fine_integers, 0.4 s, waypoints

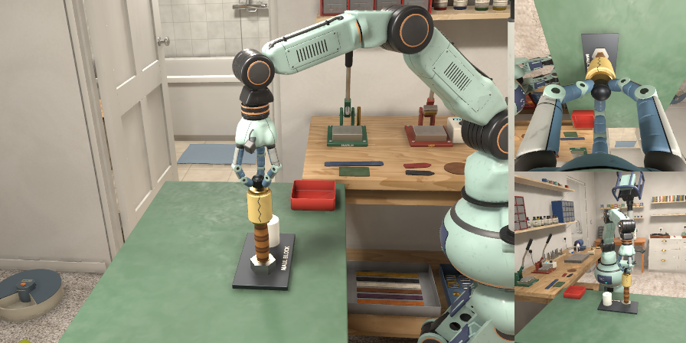R 468 354 243, 0 -1 -100, 95 -31 1, 23, tips 0 -19 146, 17 11 146, -17 9 146. Base. Camera 51 1406 765, 34 -85 -41, -94 -35 -5
46809,35423,24319,25312,18470,-22,2286,0,-1867,14603,1731,1131,14593,-1669,896,14576,0,0,0

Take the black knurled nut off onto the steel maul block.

46852,35413,24532,14770,27637,-88,833,0,79,13602,-670,-484,13056,884,-301,12977,-3,-11,1
